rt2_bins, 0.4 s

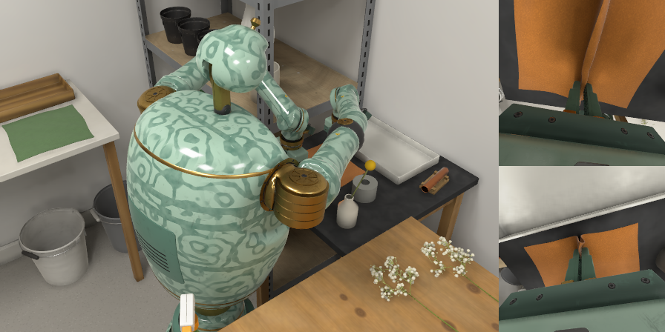R 587 48 22, 0 1 -100, -17 -99 -1, 2. L 395 83 22, 0 2 -100, -20 -98 -2, 9. Base. Camera -547 -778 1044, 53 59 -61, 73 -68 -2

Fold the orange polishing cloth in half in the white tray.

0 128 128 153 136 127 128 255 128 127 153 138 126 128 245 128 128 128
